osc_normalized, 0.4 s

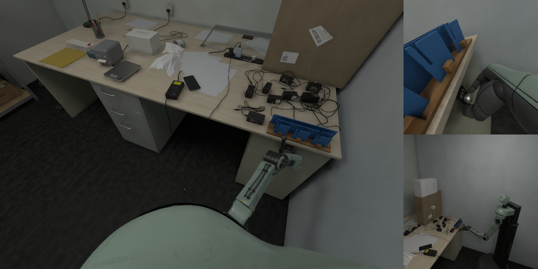R 424 -613 81, 66 -41 -63, -65 -73 -21, 22, tips 20 27 149, 20 85 150, 8 53 90, -14 48 80. Base. Head -18 52. Camera 102 -24 858, 59 -19 -79, -31 -95 0

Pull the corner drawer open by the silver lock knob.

[0.000, 0.000, 0.000, 0.000, 0.000, 0.000, 0.73, 0.001, 0.030, 0.000, 0.009, -0.029, 0.000, 0.000, 0.000, 0.000, 0.000, 0.000, 0.000, 0.000, 0.000, 0.000, 0.000, 0.000]
